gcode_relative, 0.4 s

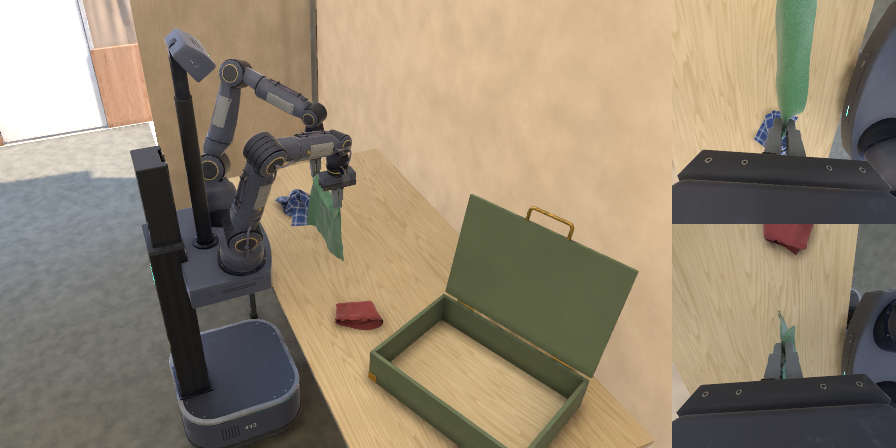R 385 -180 284, 0 0 -100, -100 1 0, 4. L 387 24 285, 0 0 -100, -100 1 0, 6. Base. Camera -234 -1687 1387, 31 75 -59, 93 -38 0

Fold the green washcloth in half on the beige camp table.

T1 G91 G1 X0.0 Y0.0 Z0.0 A0.0 B0.0 C0.0 S0.0
T2 G91 G1 X0.0 Y0.0 Z0.0 A0.0 B0.0 C0.0 S6.5
